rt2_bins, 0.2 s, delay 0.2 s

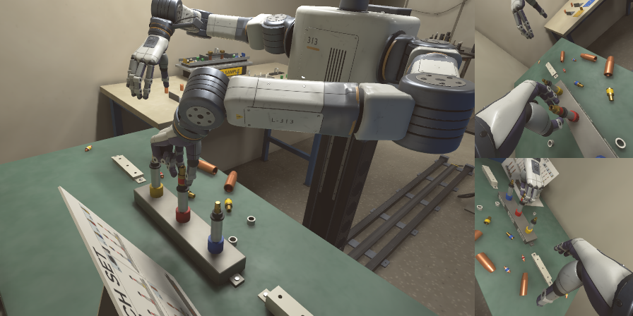R 465 -302 231, 0 0 -100, 86 50 0, 96, tips 15 -12 123, 21 106 124, 4 106 125, -13 107 122, -28 104 102. L 579 13 153, 0 0 -100, 8 100 0, 29, tips 15 -25 124, 24 -69 125, 6 -68 126, -10 -41 66, -22 -40 59. Base. Camera 879 488 502, -60 -64 -48, -75 66 7

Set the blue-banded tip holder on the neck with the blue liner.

0 128 128 128 128 128 128 0 128 128 128 128 128 128 128 128 128 128 128 128 128 128 128 126 126 140 127 129 139 179 128 128 128 128 128 128 128 128 128 128 128 128 128 129 129 128 128 128
